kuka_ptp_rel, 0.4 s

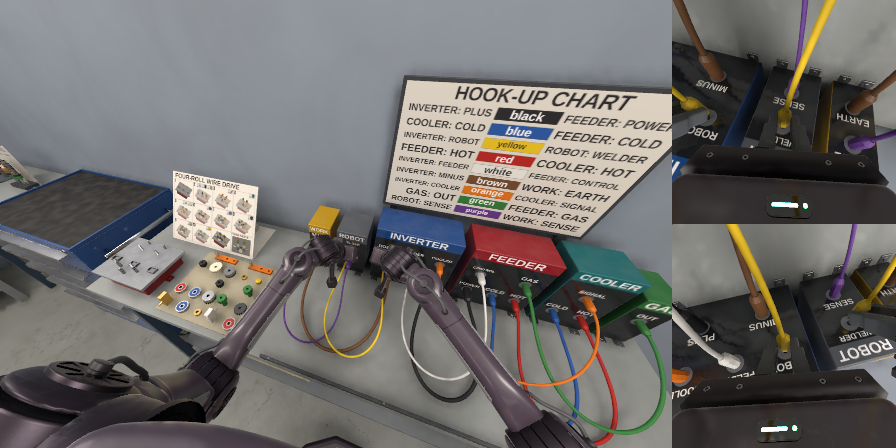R joints 33 10 -46 85 -13 -65 66, 639 23 1037, 67 14 -73, -1 98 18, 17. L joints 15 14 -13 94 -26 -59 49, 637 152 1019, 66 -14 -74, 0 98 -19, 18. Torso joints 889. Base. Camera 139 28 1608, 71 24 -66, 32 -95 0

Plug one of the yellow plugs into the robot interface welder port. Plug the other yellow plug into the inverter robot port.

R: PTP_REL {A1 1.77, A2 -1.64, A3 1.18, A4 -4.32, A5 -0.68, A6 1.78, A7 -0.90}
R: GRIP(0.2)
L: PTP_REL {A1 3.16, A2 -0.76, A3 -0.46, A4 -4.32, A5 0.41, A6 0.92, A7 -0.82}
L: GRIP(0.0)
